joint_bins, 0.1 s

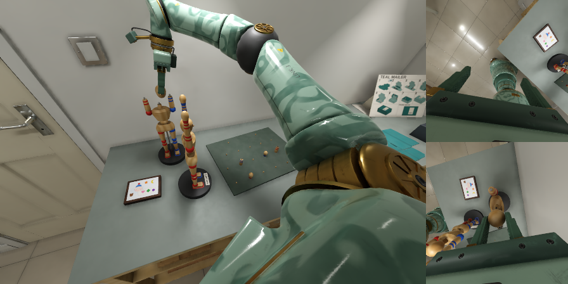R joints 120 35 -102 52 -102 111 -79, 628 -299 345, 11 22 -97, 87 -48 -1, 35. L joints 143 43 -110 108 162 -114 97, 418 199 380, 0 0 -100, 0 -100 0, 110. Torso joints 311. Base. Head -46 42. Camera 135 -60 553, 51 -53 -67, -72 -70 0

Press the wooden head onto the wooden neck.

128 128 128 128 128 128 128 0 128 128 128 128 128 128 128 255 128 128 128 128 128 128
